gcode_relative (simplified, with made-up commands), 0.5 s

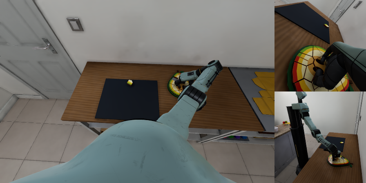R 635 -319 870, 0 0 -100, 21 98 0, 17, tips 23 31 129, 23 80 131, 8 54 75, -13 52 67. Base. Camera 101 5 1574, 55 4 -83, 7 -100 0

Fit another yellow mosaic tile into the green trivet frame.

G91 G1 X0.1 Y-0.2 Z-1.3 A0.0 B0.0 C0.5 S17.8
M100 (thumb) -0.7 -12.8 4.6
M100 (index) -2.2 12.0 5.2
